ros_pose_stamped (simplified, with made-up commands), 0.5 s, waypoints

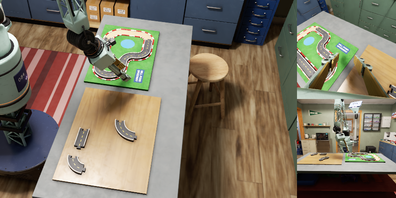R 672 -1 113, 44 38 -82, 52 -85 -12, 66. Camera 903 -1192 1262, -6 67 -74, 99 14 5
pose: {position: {x: 0.6723, y: -0.0013, z: 0.1134}, orientation: {x: -0.922, y: -0.239, z: -0.272, w: 0.135}}
gripper: {position: 0.0665}

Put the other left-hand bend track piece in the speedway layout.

pose: {position: {x: 0.6283, y: -0.1950, z: 0.1151}, orientation: {x: -0.963, y: 0.018, z: -0.268, w: 0.026}}
